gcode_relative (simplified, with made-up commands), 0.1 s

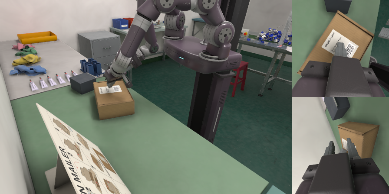R 437 -112 153, 87 -4 -50, -50 3 -87, 40. L 518 -13 113, 20 -58 -79, -95 -32 0, 0. Base. Camera 678 839 545, -34 -79 -51, -92 38 2

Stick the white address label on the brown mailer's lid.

T1 G91 G1 X0.2 Y-20.5 Z5.4 A0.3 B0.1 C-0.2 S40.0
T2 G91 G1 X-0.7 Y-0.2 Z-7.9 A0.0 B0.0 C0.0 S0.2
